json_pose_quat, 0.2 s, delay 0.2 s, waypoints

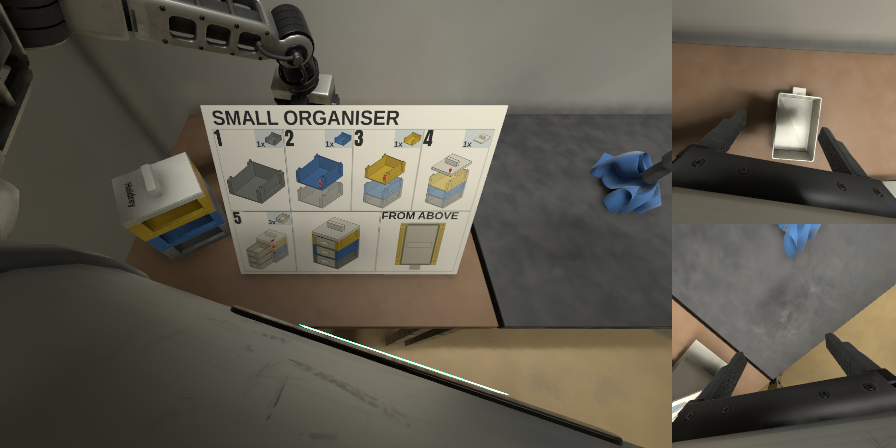R 446 -389 1067, 5 -1 -100, -22 -98 0, 110. L 565 219 948, 33 3 -94, 10 -100 0, 100. Base. Head 17 60. Camera 104 19 1340, 47 15 -87, 30 -96 0
{"right": {"position": [0.446, -0.389, 1.067], "rotation": [0.003, 0.993, -0.112, 0.025], "gripper": 0.110}, "left": {"position": [0.565, 0.219, 0.948], "rotation": [0.009, -0.984, -0.049, -0.170], "gripper": 0.100}, "base": [0.000, 0.000, 0.000], "head": [0.300, 1.051]}

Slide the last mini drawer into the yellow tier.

{"right": {"position": [0.446, -0.388, 1.067]}, "left": {"position": [0.579, 0.194, 0.952], "rotation": [0.016, -0.980, -0.097, -0.172]}}
